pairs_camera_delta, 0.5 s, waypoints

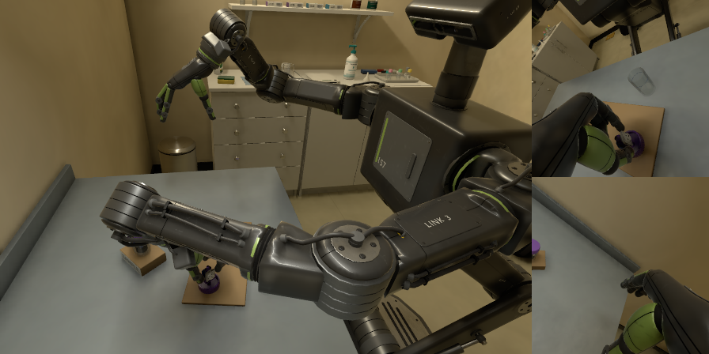R -192 -150 744, -4 85 53, -98 6 -17, 96, tips 15 -12 123, 21 106 124, 4 106 125, -13 107 122, -28 104 102. L -108 181 576, -5 84 53, -73 33 -59, 13, tips 15 -27 124, 15 -67 125, 7 -45 63, -10 -42 57, -22 -42 51. Base. Camera 1272, 5 -85 -53

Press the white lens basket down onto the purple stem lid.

R: position x=+0 y=+0 z=+0 | L: position x=+0 y=-5 z=-3 grip=-1 thumb thumb_x=+0 thumb_y=+0 thumb_z=+0 index index_x=+0 index_y=+0 index_z=+0 middle middle_x=-1 middle_y=+1 middle_z=+11 ring ring_x=+0 ring_y=+2 ring_z=+9 little little_x=+1 little_y=+3 little_z=+6
